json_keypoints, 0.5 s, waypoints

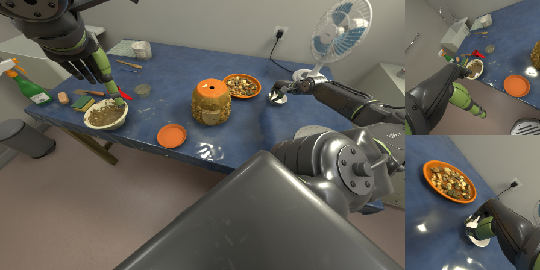R 322 -711 847, 17 -9 -98, 89 -41 20, 6, tips 15 32 125, 15 61 125, 6 44 75, -10 40 66, -22 39 59. L 421 -43 1149, 0 0 -100, -100 0 0, 96, tips 15 12 123, 21 -106 124, 4 -106 125, -13 -107 122, -28 -104 102. Camera 78 -47 1354, 45 -34 -82, -60 -80 0
{"right": {"points": [300.7, -700.1, 965.1, 310.3, -705.5, 844.9, 333.0, -716.1, 849.9], "thumb": [14.9, 31.8, 124.9], "index": [15.5, 60.9, 125.1], "middle": [6.2, 43.9, 74.7], "ring": [-9.7, 40.3, 66.1], "little": [-21.6, 39.4, 59.0]}, "left": {"points": [421.4, -42.9, 1268.6, 363.3, -42.7, 1148.7, 479.3, -42.7, 1148.5], "thumb": [15.0, 12.0, 123.1], "index": [21.1, -105.6, 124.2], "middle": [4.0, -106.2, 125.3], "ring": [-12.6, -106.9, 121.5], "little": [-28.2, -104.4, 102.2]}}

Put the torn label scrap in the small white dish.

{"right": {"points": [316.6, -677.0, 960.1, 306.5, -710.9, 844.7, 329.1, -721.3, 848.6], "thumb": [15.6, 31.6, 123.9], "index": [14.6, 61.3, 125.8], "middle": [6.1, 43.8, 73.8], "ring": [-9.7, 40.4, 65.6], "little": [-21.4, 39.4, 59.0]}, "left": {"points": [421.6, -42.9, 1268.5, 363.6, -42.8, 1148.5, 479.6, -42.7, 1148.5]}}
